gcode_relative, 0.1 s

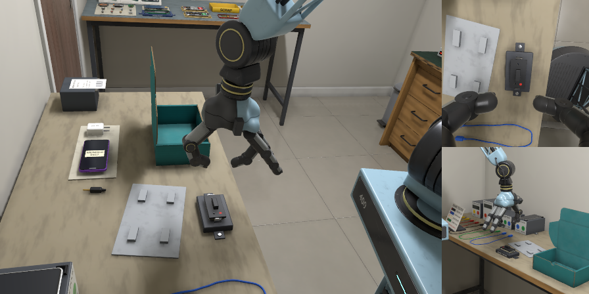R 470 -137 153, 8 -2 -100, -97 -22 -7, 46, tips 0 -36 158, 30 122 159, 0 34 160, -30 123 159. Base. Camera 504 498 624, -4 -83 -55, -100 -1 9

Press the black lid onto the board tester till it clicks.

G91 G1 X-0.1 Y0.3 Z3.0 A-0.3 B-0.4 C0.0 S48.6
